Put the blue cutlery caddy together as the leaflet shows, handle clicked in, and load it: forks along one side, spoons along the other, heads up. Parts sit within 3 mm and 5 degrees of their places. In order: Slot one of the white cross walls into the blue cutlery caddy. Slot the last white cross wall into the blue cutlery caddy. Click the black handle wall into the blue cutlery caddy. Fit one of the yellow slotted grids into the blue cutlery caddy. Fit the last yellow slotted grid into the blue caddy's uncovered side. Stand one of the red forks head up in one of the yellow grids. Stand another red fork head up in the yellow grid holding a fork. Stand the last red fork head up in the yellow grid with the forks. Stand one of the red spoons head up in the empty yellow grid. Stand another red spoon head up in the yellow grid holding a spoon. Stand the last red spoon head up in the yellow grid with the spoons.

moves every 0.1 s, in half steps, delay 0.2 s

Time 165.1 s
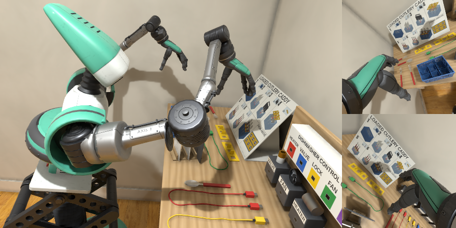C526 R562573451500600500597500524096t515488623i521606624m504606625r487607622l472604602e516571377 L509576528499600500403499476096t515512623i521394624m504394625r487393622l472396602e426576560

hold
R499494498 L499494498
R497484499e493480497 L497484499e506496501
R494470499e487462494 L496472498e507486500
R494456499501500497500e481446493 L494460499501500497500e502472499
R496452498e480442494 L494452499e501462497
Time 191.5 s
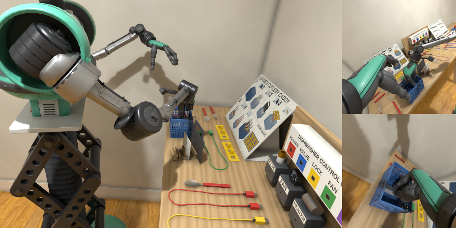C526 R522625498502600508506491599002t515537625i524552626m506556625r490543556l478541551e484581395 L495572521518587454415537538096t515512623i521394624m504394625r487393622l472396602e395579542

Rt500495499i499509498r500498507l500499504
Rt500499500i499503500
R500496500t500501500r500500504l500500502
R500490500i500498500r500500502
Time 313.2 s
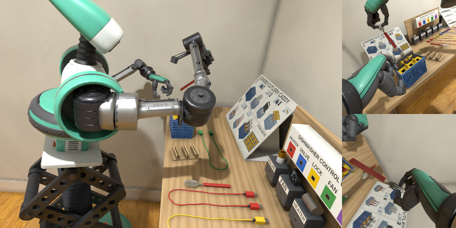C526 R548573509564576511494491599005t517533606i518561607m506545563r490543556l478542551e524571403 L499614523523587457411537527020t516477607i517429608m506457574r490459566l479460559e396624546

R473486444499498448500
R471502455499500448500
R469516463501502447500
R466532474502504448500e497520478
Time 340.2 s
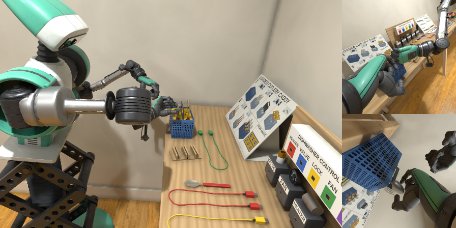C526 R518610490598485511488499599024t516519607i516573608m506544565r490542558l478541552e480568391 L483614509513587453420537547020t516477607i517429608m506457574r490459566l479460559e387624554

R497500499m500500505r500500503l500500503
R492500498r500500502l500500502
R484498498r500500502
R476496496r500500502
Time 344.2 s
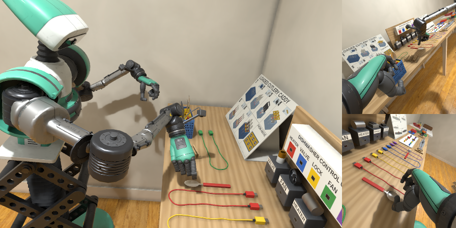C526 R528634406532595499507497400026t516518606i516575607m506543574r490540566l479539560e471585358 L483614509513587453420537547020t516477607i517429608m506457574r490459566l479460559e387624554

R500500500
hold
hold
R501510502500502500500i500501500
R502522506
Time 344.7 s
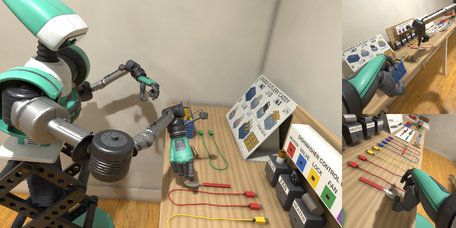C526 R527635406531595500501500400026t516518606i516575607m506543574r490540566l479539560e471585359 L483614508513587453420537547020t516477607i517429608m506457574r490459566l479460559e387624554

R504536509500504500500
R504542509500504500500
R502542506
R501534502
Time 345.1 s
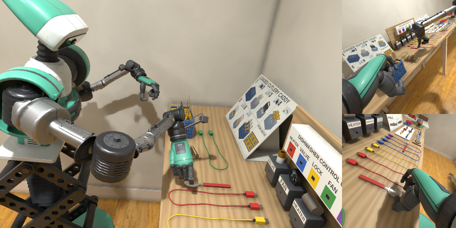C526 R528640408531595500499500400027t516518606i516576607m506543574r490540566l479539560e472587361 L483614509513587453420537547020t516477607i517429608m506457574r490459566l479460559e387624554

R500524500
R500516500
R500508500
hold
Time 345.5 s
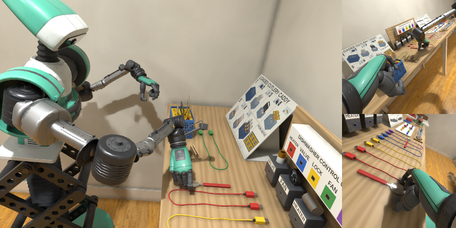C526 R528647408531595499498500400027t516518606i516576607m506543574r490540566l479539560e472591363 L483614508513587453420537547020t516477607i517429608m506457574r490459566l479460559e387624554

hold
Rt501502500i500497500
Rt501504500i500495500
Rt501504500
Rt500503500i500495500
Rt500502500i500495500
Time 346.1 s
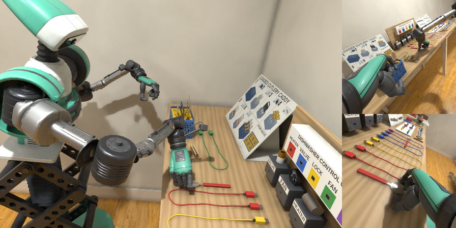C526 R528648408531595500498500400024t516520606i516574607m506543574r490540566l479539560e471591363 L483614508513587453420537547020t516477607i517429608m506457574r490459566l479460559e387624554

hold
Rt501502500i501495500
Rt501503500i501495500
Rt500501500i500499500
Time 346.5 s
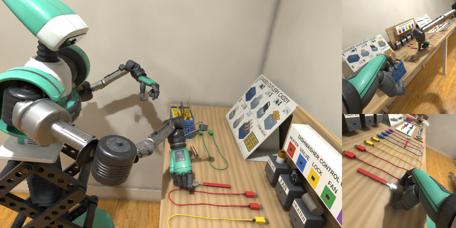C526 R528648408531595500498500400018t516523606i517568607m506543574r490540566l479539560e471591363 L483614509513587453420537547020t516477607i517429608m506457574r490459566l479460559e387624554

Rt499503499i500497499m500500499r500500499l500501499
Ri500497498m500500497r500500497l501501498
R500496500t500505498i501495498l501500497
R500492500i501494498m500500497r500500497l500500497
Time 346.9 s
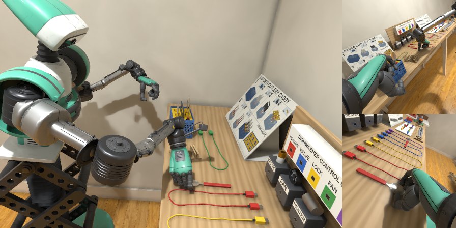C526 R528648408531595500498500400016t517524607i517567608m506543573r490540565l478539559e471591363 L483614509513587453420537547020t516477607i517429608m506457574r490459566l479460559e387624554

R500482500t500505498i501493498m500500497
R500472500t500506498i501492497r500501498l500501498
R500462500e505480497
R500454500t501507497i502491496m500501498r500501498l500501498e505474497
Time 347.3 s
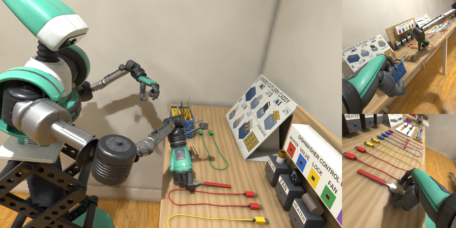C526 R528645408531595500498500400016t517524607i517567608m506544569r490540562l478539556e472591363 L483614508513587453420537547020t516477607i517429608m506457574r490459566l479460559e387624554

R499448498e505466497
R499444498500502500500t501508497i502490496m500500498r499501498e505456497
R497456499t500509496i502489495m500500498r499501498l500500499e506460498
R498470501e504472499
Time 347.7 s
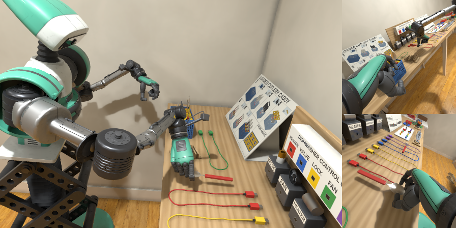C526 R528636408531595500498500400016t517524607i518567608m506544567r490541560l478541554e472586362 L483614509513587453420537547020t516477607i517429608m506457574r490459566l479460559e387624554

R500486500t500511496i502488495m500501498r500501498l500501498
hold
hold
R500498500
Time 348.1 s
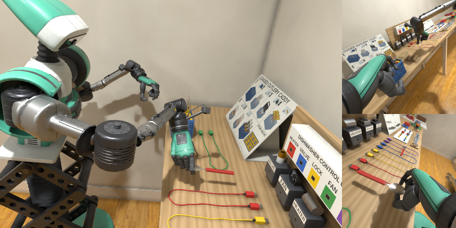C526 R528631408531595499497500400016t517524607i518567608m506545565r490543558l478541552e473580362 L483614509513587453420537547020t516477607i517429608m506457574r490459566l479460559e387624554

Rt501511495i502488494m500500498r500500499
hold
R501500502
hold
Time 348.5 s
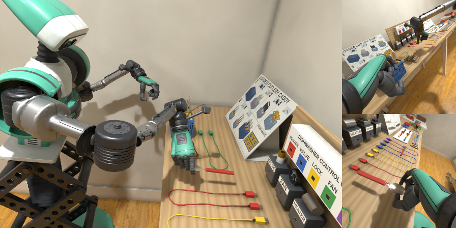C526 R528631408531595499497500400016t516524607i518567608m506545563r490543557l478542552e473580362 L483614509513587453420537547020t516477607i517429608m506457574r490459566l479460559e387624554

hold
hold
R508486509493492500500e506482513 L489500505
R518470520484484498500e513464527 L477502513500498500500
R528444536471472500500e520442549 L459506525
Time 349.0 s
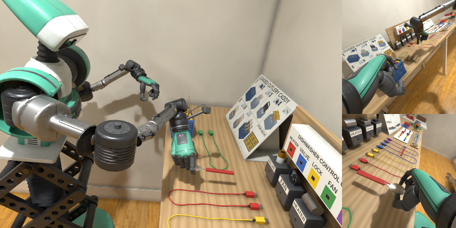C526 R528631408531595499497500400016t516524607i518567608m506545562r490543556l478542551e473580362 L483614509513587453420537547020t516477607i517429608m506457574r490459566l479460559e387624554

R536426548460462500500e521432565 L444508532500498500500
R539410560454454499500e516422576 L433508536500498500500
R535410565452454500500e506410582 L431508538500496500500
R526410566451454498500e496410579 L430508539
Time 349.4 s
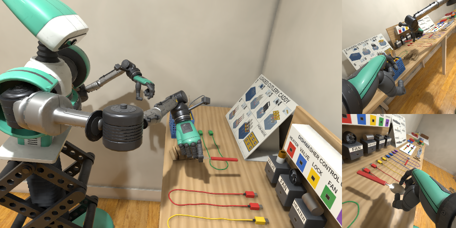C526 R534621414532594488516482403016t516524607i518567608m506545562r490543556l478542551e477569371 L475615513514587453419537546020t516477607i517429608m506457574r490459566l479460559e379626551

R520410568450456499500e489426571 L431510538501498502500
R513412571450456499500e487444561 L436510534501498502500
R508412574451456498500e482446553 L445506529501498502500
R498418578451456498500e479450549 L461504521
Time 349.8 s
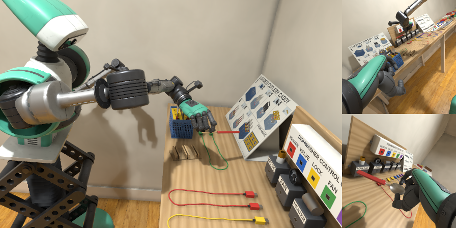C526 R540603427539586467544452425016t516524607i518567608m506545562r490543556l478542551e477553387 L461617520515587453418538544020t516477607i517429608m506457574r490459566l479460559e367629542

R491420578450456499500e475448545 L479502511
R483424580450456499500e472448537 L492500505
R476434580452456500500e471454533
R470434582452456500500e468452528
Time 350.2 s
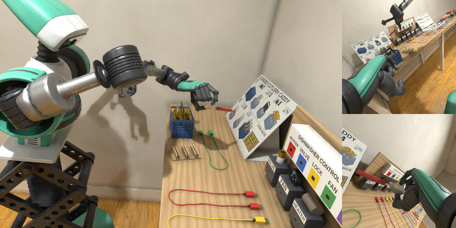C526 R541584442552572453562431463016t516524607i518567608m506545562r490543556l478542551e472542398 L453617525515587454418537543020t516477607i517429608m506457574r490459566l479460559e361630537

R464442583450456499500e466454525
R459448584450456499500e464456521
R456458583452456500500e465460516
R454468580452456500500e479474504
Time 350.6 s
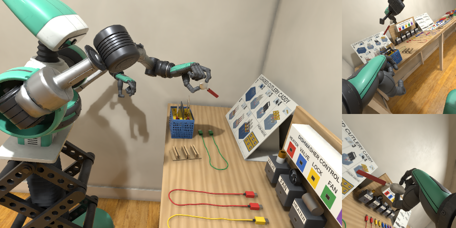C526 R535571459567554449567426509016t516524607i518567608m506545562r490543556l478542551e466532404 L453618525515587454418537543020t516477607i517429608m506457574r490459566l479460559e361630537

R450478578452454500500e489484498
R452494572451456501500e493490493
R455504570452456503500e496494493
R457518566452454503500t502512494i501489496l500500499e497496492
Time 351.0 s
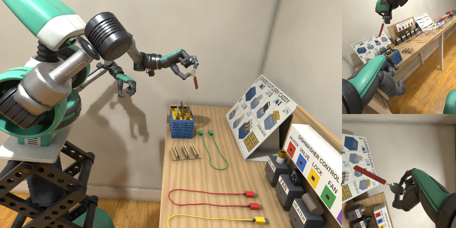C526 R527563476582537456557437553016t516524607i518566607m506545562r490543556l478542551e461526406 L453618525515587454418537543020t516477607i517429608m506457574r490459566l479460559e361629537

R461530561453454502500e509506485
R467546555452454503500e513512487
R472556549452454503500e512512490
R480560539456458502500e520520487
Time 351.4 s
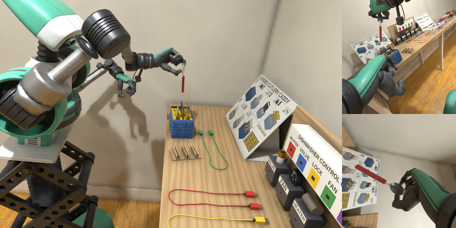C526 R518566490593525473535462586016t517525607i517567608m506545562r490543556l478542551e461526405 L453618525515587454418537543020t516477607i517429608m506457574r490459566l479460559e361630537

R487562532463464502500e525526486
R493550522473472503500e521524489
R496534512482482502500e515518490
R499514506491492501500
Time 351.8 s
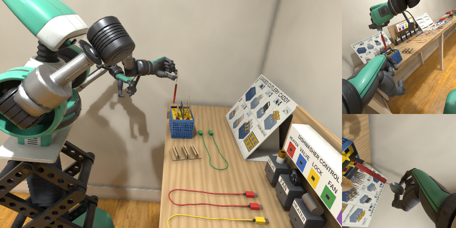C526 R513577500598521494508492599016t518525607i517567608m506545562r490543556l478542551e464529403 L453618525515587454418537543020t516477607i517429608m506457574r490459566l479460559e361630537

Rt500507496i502491496
R500500500t499504497i501494498r500501499
hold
hold
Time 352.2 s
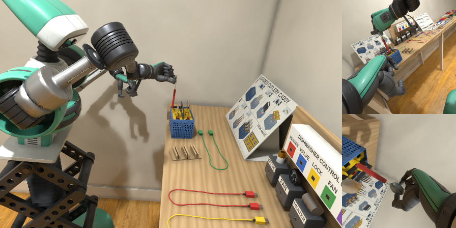C526 R513582502598521500500501600016t518525607i517567608m506545562r490543556l478542551e466532402 L453618525515587454418537543020t516477607i517429608m506457574r490459566l479460559e361630537

hold
R506504498498498494500t499504498i501494498e507512500
R512510500497498488500t499503498i501495498m500500501r500499501l501500501e514522503
R514518500496500486500e518528505
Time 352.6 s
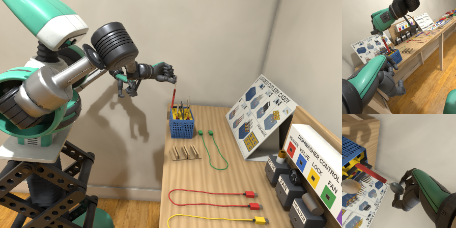C526 R513582502598521500500501600016t518525607i517567609m506545562r490544556l478542550e466532402 L453618525515587454418537543020t516477607i517429608m506457574r490459566l479460559e361630537

R511520502496500486500m500500502r500499502l501500502e517530508
R506520501496498491500e515528505
R503518501t500502498m500499502l500499501e513524498
R500508500r500500501l500499501e509516499
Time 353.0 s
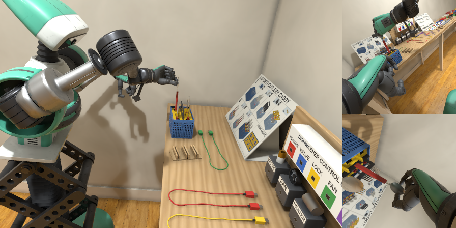C526 R516584502599513500500503600016t517525607i517567609m506545564r490543557l478542551e469537403 L453618525515587454418537543020t516477607i517429608m506457574r490459566l479460559e361630537

hold
Rt499502499m500500501
hold
Rr500499501l501500501
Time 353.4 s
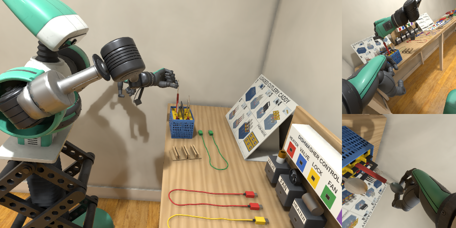C526 R516587502599511501499504600015t518525607i517567609m506544565r490542558l478541553e471540403 L453618525515587454418537543020t516477607i517429608m506457574r490459566l479460559e361630537

hold
hold
R499500498
hold
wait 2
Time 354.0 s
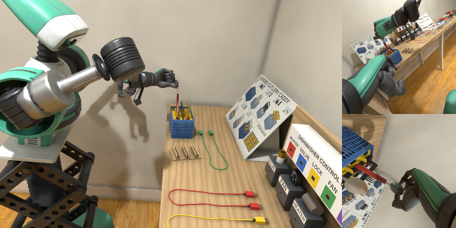C526 R516587502599511501499504600016t517525607i517567609m506544566r490541560l479541554e471540403 L453618525515587454418537543020t516477607i517429608m506457574r490459566l479460559e361630537

R498500501502502499500
R498504501503502498500e509518499
R497510502503502498500e515530497
R499518498e515532497
R500522500502500499500
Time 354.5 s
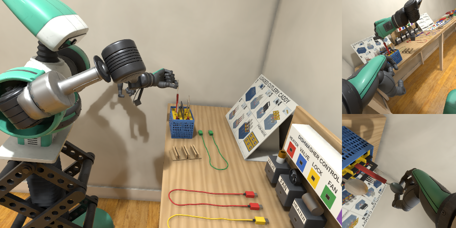C526 R515587503600510500500503600016t517525607i517567609m506544566r490541560l479541554e471541403 L453618525515587454418537543020t516477607i517429608m506457574r490459566l479460559e361630537

R500532500
R498540501e513538506
R498552501e517554501
R500560500e519564500
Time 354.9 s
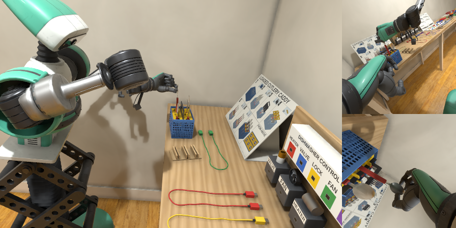C526 R515593502600510500500502600015t517525607i517567608m506544566r490541560l479541554e474547403 L453618525515587454418537543020t516477607i517429608m506457574r490459566l479460559e361630537

R502560499e517566496
R501554497e513564498
R500542500e509554496
R500528500e505540497
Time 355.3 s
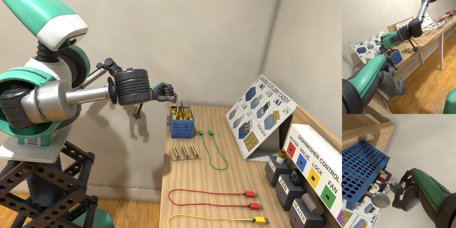C526 R516605502600510500500502600015t517525607i517567608m506544566r490541560l479541554e477559403 L453618525515587454418537543020t516477607i517429608m506457574r490459566l479460559e361630537

R500518500e502528496
Re501514497
hold
hold
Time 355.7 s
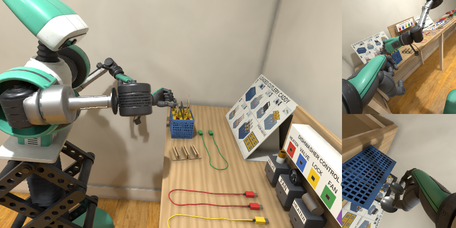C526 R516610503600509500500502600015t517525607i517567608m506544566r490541560l479541554e479568402 L453618525515587454418537543020t516477607i517429608m506457574r490459566l479460559e361630537

R500500500t499501499i500496499
Rt500501500i500499500
Rt500499500i500501500
Rt500498500i500502500
Rt500497500i500503500
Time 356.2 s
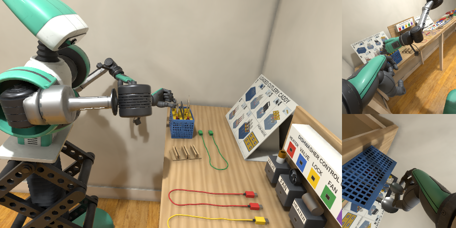C526 R516610503600510500500502600016t517525607i517567609m506544566r490541560l479541554e479569402 L453618525515587454418537543020t516477607i517429608m506457574r490459566l479460559e361629537

Rt499494500i499508500m500499504r500500502l500500502
Ri499507499m500500505r500499505l500500503
Ri499504499m500500506
Ri500501499m500500504r500499503
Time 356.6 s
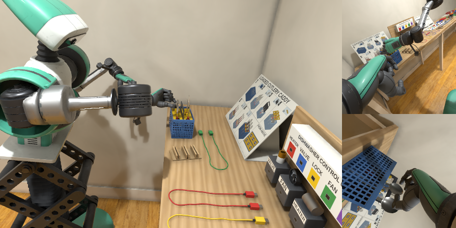C526 R516610503600510500500502600021t517521607i517571609m506544567r490541560l479541554e479569402 L453618525515587454418537543020t516477607i517429608m506457574r490459566l479460559e361629537

Rm500500503r500500502l500500502
hold
R494500499
R487498499r500500501l500499501
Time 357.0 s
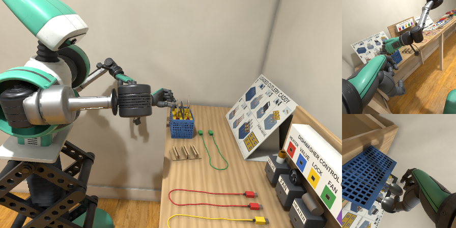C526 R516610503600510500500502600026t516518607i516575608m506544573r490540565l479540557e479569402 L453618525515587454418537543020t516477607i517429608m506457574r490459566l479460559e361629537

R478492500
R473482499
R472466497501502502500l501499501
R475454488502504503500
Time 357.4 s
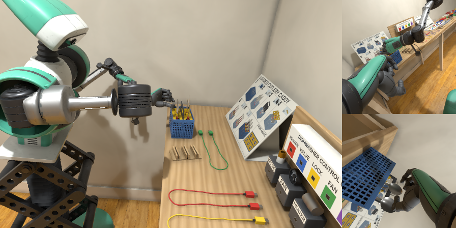C526 R513610502600510500500502600026t516518607i516575608m506544574r490540566l478540559e479568402 L453618525515587454418537543020t516477607i517429608m506457574r490459566l479460559e361629537

R475456461508512512500e501476473
R476466434511520521500e503484457
R480480408516528528500e502492441
R487490392521532532500e501504428
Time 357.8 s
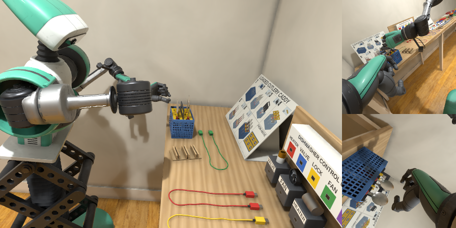C526 R508602499599513497503500600026t516518607i516575608m506544574r490540566l479539560e479565400 L453618525515587454418537543020t516477607i517429608m506457574r490459566l479460559e361630537

R496498383522536534500e499514417
R502504382523538535500e494520411
R511504381525538534500e485516407
R515508380526536533500e476516401
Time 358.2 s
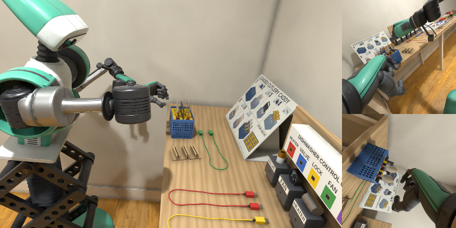C526 R504601478592535481524490596026t516518607i516575608m506544574r490540566l479539560e479565385 L453618525515587454418537543020t516477607i517429608m506457574r490459566l479460559e361630537

R520512380524536532500e468518396
R522512380524536532500e460518397
R527512380524536530500e448514398
R528516382523534528500e439514399
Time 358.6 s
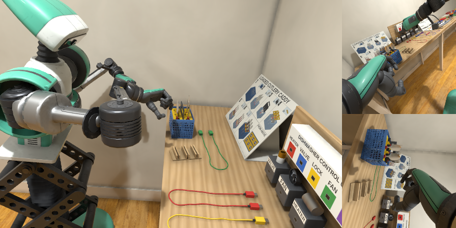C526 R506603454574559468550483585026t516518607i516575608m506544574r490540566l479539560e475569365 L453618525515587454418537543020t516477607i517429608m506457574r490459566l479460559e361630537

R531516382523534528500e432510406
R531518382523534528500e427508414
R532518381522532526500
R533518383521530525500
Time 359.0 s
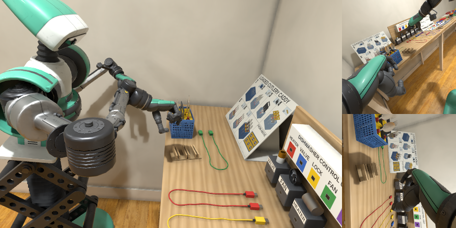C526 R511607429552578465572482567026t516518607i516575608m506544574r490540566l479539560e463571345 L453618525515587454418537543020t516477607i517429608m506457574r490459566l479460559e361630537

R533518386520528523500
R531520387519528521500
R531520387519526521500
R533520386518526520500
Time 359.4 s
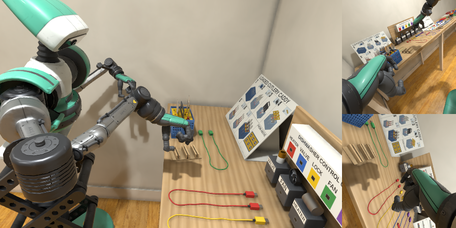C526 R517611406529591469587488547026t516518607i516575608m506544574r490540566l479539560e447573331 L453618525515587454418537543020t516477607i517429608m506457574r490459566l479460559e361630537

R533522386516526518500
R533524386515524516500
R531524387515522516500
R531522387516522513500
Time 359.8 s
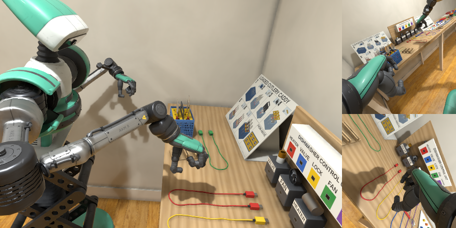C526 R523616383511597478596496529026t516518607i516575608m506544574r490540566l479539560e435574324 L453618525515587454418537543020t516477607i517429608m506457574r490459566l479460559e361630537

R530524385515522512500
R530526380514520510500
R528526382511518510500
R526526383510516505500
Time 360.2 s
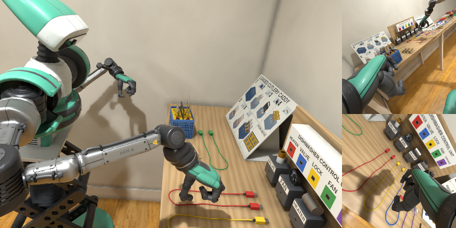C526 R529621360498599489599504514026t516518607i516575608m506544574r490540566l479539560e430574322 L453618525515587454418537543020t516477607i517429608m506457574r490459566l479460559e361630537

R523526385509514503500
R520528384507512500500e507498500
R517528386505508497500
R515524388502506492500
